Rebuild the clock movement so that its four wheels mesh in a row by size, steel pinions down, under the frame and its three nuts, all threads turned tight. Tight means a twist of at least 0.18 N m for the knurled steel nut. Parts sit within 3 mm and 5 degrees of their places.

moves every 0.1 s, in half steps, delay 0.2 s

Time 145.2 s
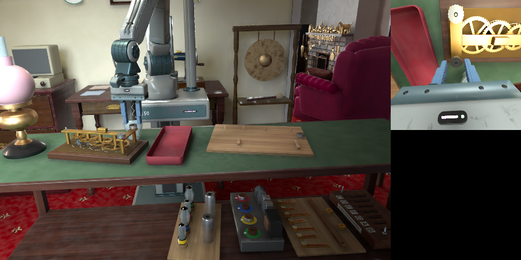C520 R449574483500600500401500513040e472456545

R610504509500448500500
R612508510500446500500
R614508508500446500500
R614508508500448498500
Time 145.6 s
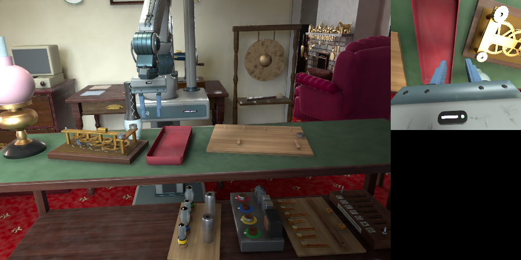C520 R470572485500600500402500480040e478455549

R612508510502448498500
R612508510502448498500
R612508510500446500500
R612508508498446500500
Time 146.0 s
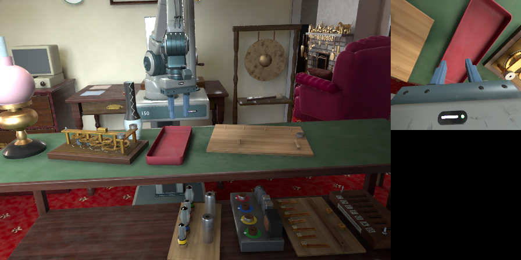C520 R493574486500600500416500445040e484456550

R612508508500446498500
R612510508500448498500
R612508508500448500500
R612508510500448500500
